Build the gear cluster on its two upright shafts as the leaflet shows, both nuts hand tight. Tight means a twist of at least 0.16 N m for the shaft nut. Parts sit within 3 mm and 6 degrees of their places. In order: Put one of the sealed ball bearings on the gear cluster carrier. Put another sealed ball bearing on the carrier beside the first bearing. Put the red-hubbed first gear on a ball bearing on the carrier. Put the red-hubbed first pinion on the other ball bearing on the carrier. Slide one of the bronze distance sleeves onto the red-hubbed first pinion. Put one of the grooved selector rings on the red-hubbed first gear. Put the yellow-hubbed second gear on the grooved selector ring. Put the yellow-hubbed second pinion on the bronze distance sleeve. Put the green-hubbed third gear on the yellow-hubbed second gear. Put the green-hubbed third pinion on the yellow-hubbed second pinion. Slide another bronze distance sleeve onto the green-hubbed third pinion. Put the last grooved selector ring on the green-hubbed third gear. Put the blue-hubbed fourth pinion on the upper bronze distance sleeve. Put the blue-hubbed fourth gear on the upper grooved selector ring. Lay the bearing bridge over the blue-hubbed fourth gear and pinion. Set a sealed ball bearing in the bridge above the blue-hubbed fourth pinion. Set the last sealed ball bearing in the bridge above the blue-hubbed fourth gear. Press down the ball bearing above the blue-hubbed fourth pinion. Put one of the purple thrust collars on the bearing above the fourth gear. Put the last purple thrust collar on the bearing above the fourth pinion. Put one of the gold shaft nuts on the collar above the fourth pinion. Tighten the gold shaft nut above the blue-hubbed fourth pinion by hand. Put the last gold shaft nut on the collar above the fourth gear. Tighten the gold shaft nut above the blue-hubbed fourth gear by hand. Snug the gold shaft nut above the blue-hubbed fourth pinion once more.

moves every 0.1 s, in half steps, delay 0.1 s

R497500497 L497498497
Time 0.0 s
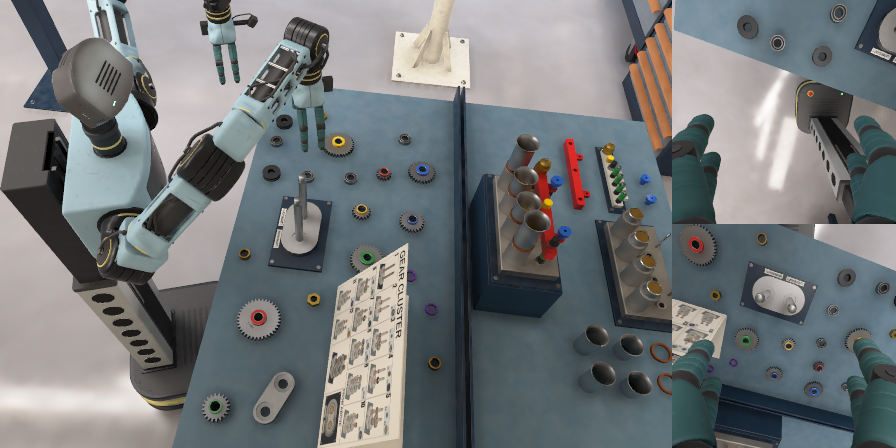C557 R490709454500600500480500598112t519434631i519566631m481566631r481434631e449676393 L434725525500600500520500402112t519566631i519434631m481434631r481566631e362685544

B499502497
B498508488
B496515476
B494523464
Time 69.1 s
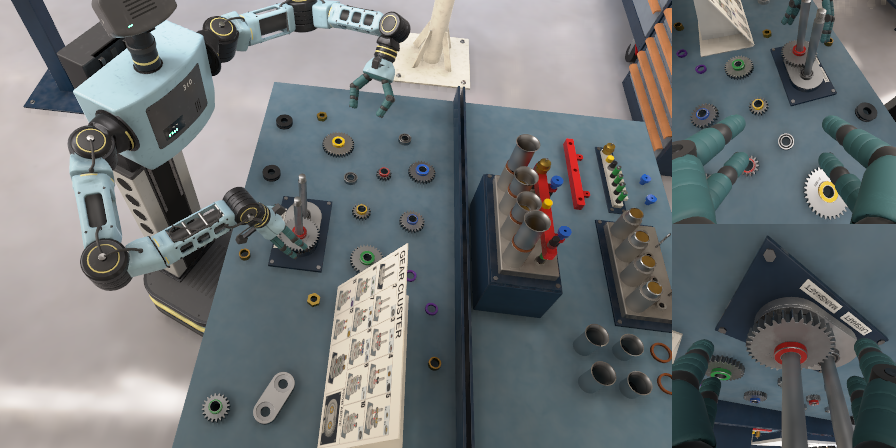C557 R474787431541588522453500588112t519434631i519566631m481566631r481434631e387738379 L531753511471568433408499539062t519539631i519461631m481461631r481539631e481729587

R475436452494582524500t500512500i500488500m500488500r500512500 L565634487476472505500t500499500i500501500m500500501r500500499
R476436450495584526500t500512500i500489500m500488500r500512500 L552640486479476504500i500498500m500497500r500503500
R478438446499584528500t500511500i500489500m500489500r500511500e529460504 L540640485482480501500i500498500r500502500e506554466
R479438445501584527500t500505500i500491500m500496500r500504500 L531632485485482500500e506552461
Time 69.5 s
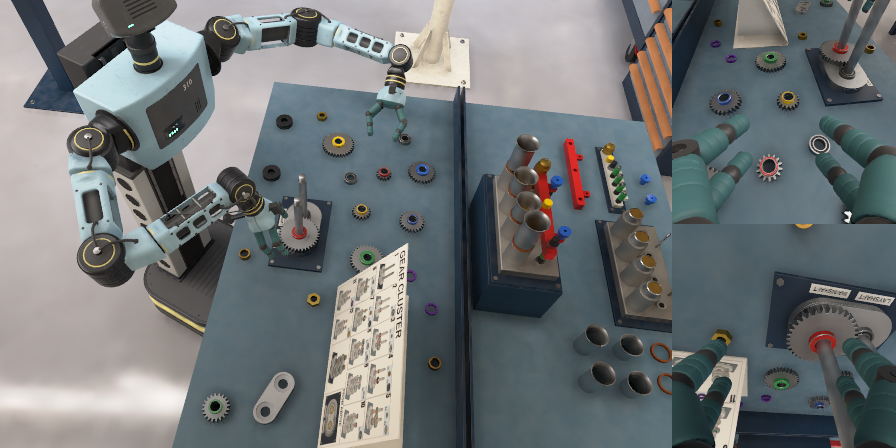C557 R470776422534594500500500600093t519446631i519555632m481554631r481445631e388733378 L543776509480556420403499524057t519537631i519464631m481463631r481537631e483738582

R481438444505584524500t500504500i500496500m500495500r500504500 L519604487489486500500
R481440444507584523500i500497500r500504500 L511572490494490499500
R482442442512584523500t500503500i500497500m500494500r500506500 L503538493
R483444440514584522500t500501500i500498500m500499500r500502500
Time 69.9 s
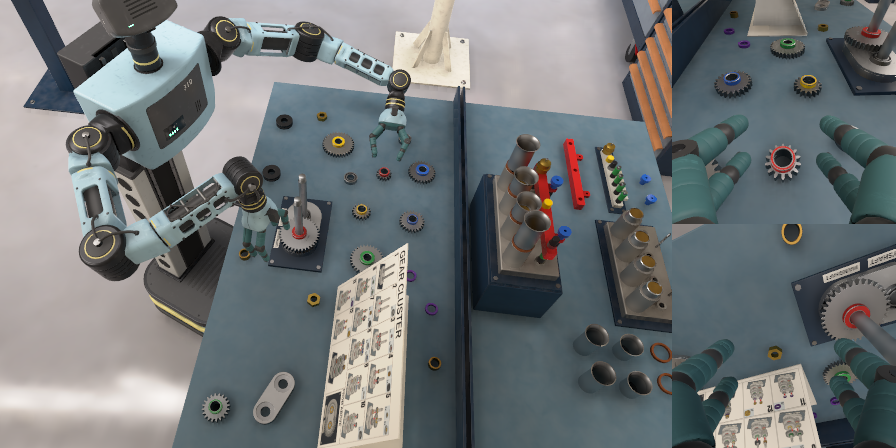C557 R467765412517598491549500587082t519451631i519549632m481549631r481450631e392726379 L547793506485550415401500517058t519537631i519463631m481462631r481538631e484746576

R484446438517584521500t500505500i500494500m500494500r500506500
R484448438519584517500t500499500i500500499m500501500r500499500e500468500 Le502502496
R484450438520584513500t500499500r500499500e490460498
R484452438521582512500i500502500
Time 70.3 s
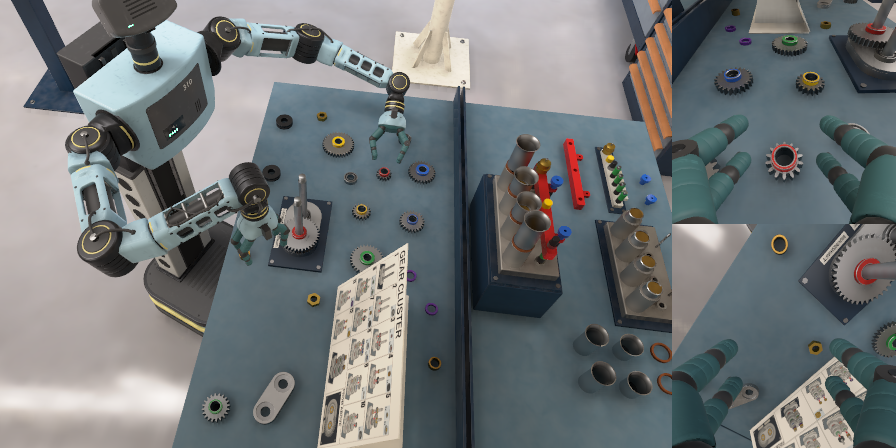C557 R464756402502600497586500551077t519453631i519546631m481546631r481454631e393722379 L547794506486550415401500516058t519537631i519463631m481462631r481538631e484747575

R484454438523582508500
R484458438524582506500
R485462439523582502500
R485464441523582497500
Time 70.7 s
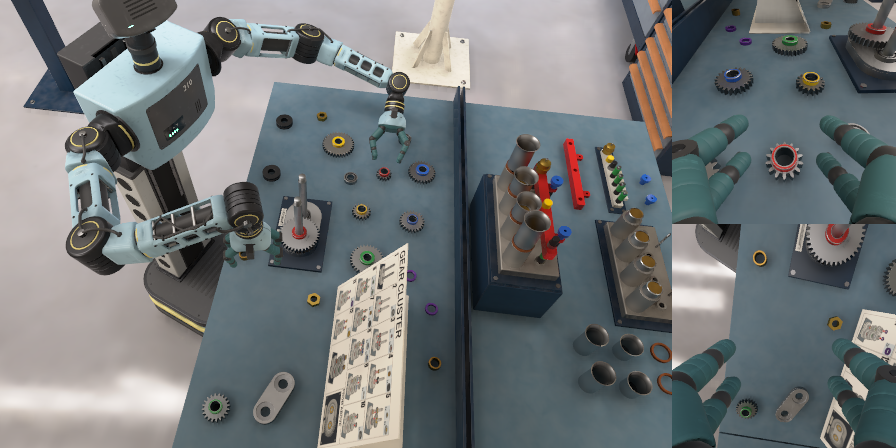C557 R461748391499599512600501502079t519452631i519548631m481548631r481452631e389718378 L547794506486550415401500516058t519537631i519463631m481462631r481538631e484747575

R484468443522582494500
R483470444521584492500
R484474447520584489500e446498489
R483476449519582487500
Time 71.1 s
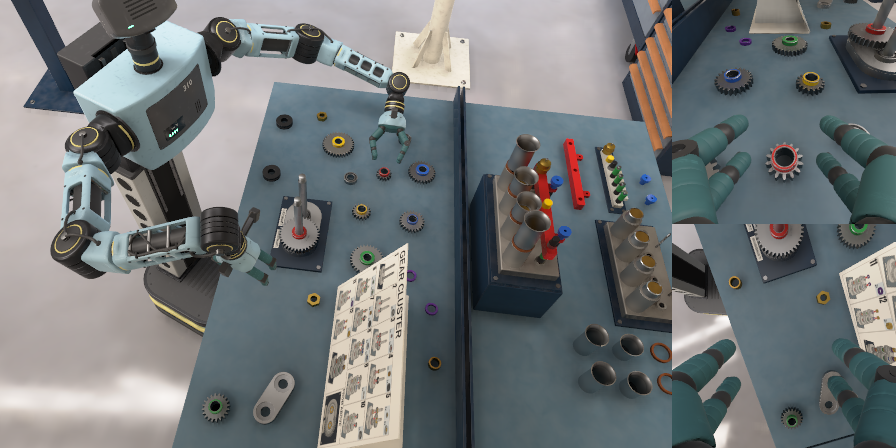C557 R459742381512597523588500452079t519452631i519548631m481548631r481452631e383718376 L547794506486550415401500516058t519537631i519463631m481462631r481538631e484747575

R484480451519582482500
R483484453517582481500
R486488459513580480500
R485490465511574481500
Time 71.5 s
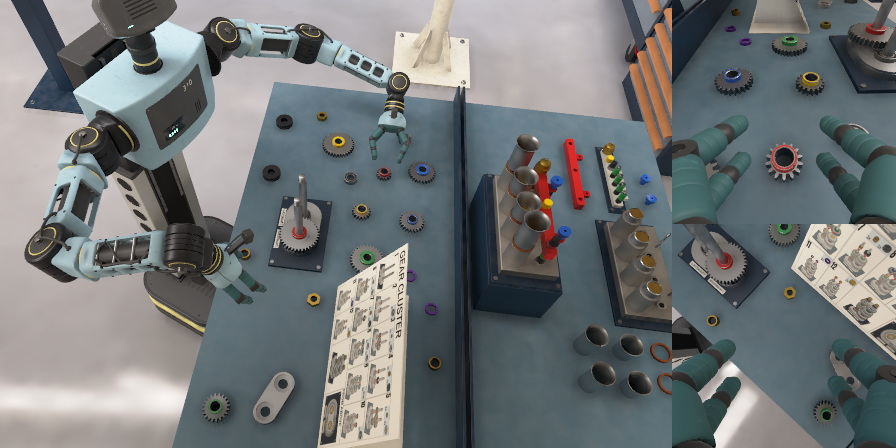C557 R457739372534592522553500415079t519452631i519548631m481548631r481452631e371719375 L547794506486550415401500516058t519537631i519463631m481462631r481538631e484747575

R487492475507558484500
R490494483503540488500
R495498491501522494500
hold
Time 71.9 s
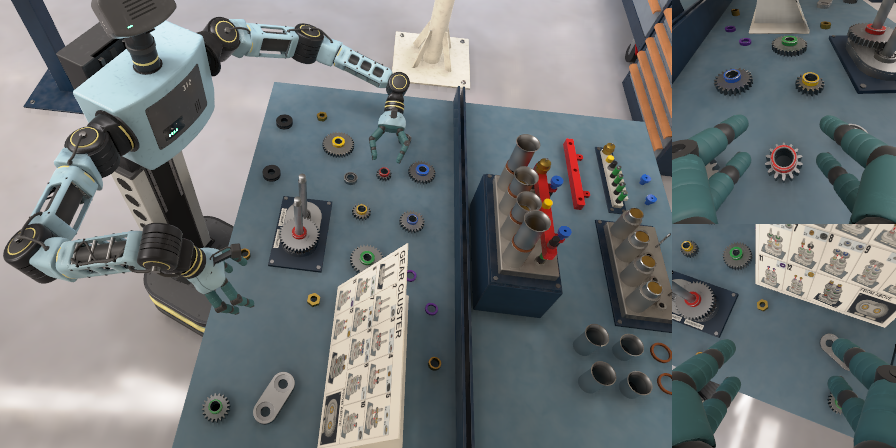C557 R456738367548587511522500402079t519452631i519548631m481548631r481452631e361720375 L547794506486550415401500516058t519537631i519463631m481462631r481538631e484747575

hold
hold
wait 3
L499500502
hold
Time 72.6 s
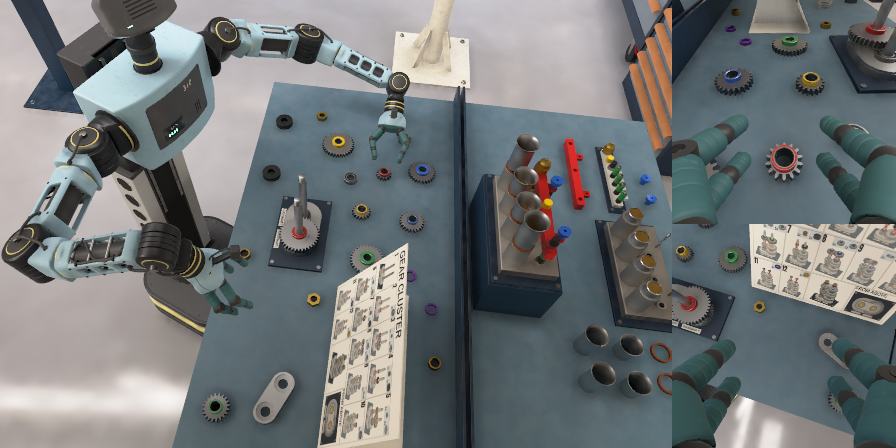C557 R456738367549587510520500402079t519452631i519548631m481548631r481452631e360720375 L547794506486550415401500516058t519537631i519463631m481462631r481538631e484747575

L499498502
hold
hold
L496508498
L496518494499500502500
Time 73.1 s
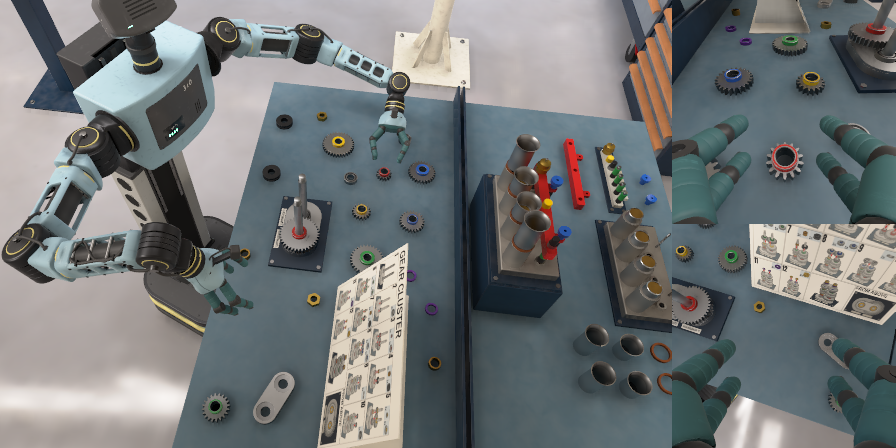C557 R456738367549587510520500402079t519452631i519548631m481548631r481452631e360720375 L547794506486550415401500516058t519537631i519463631m481462631r481538631e484747575

L495536487
L494548480
L492552479
L493546482t500494500i500506500m500506500r500494500
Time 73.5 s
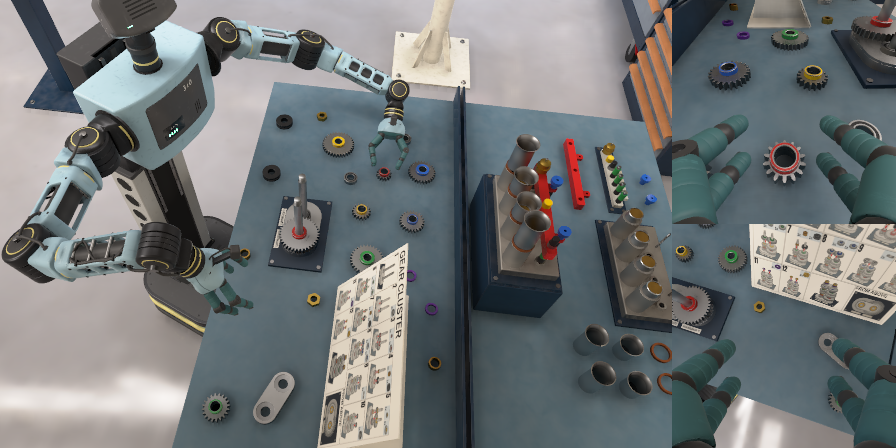C557 R456738367549587510520500402079t519452631i519548631m481548631r481452631e360720375 L547801504485550415401499516058t519537631i519463631m481462631r481538631e484750572

L494532489t500488500i500512500m500512500r500488500
L496520494t500488500i500512500m500512500r500488500
Lt500488500i500512500m500512500r500488500
Lt500489500i500512500m500502500r500498500
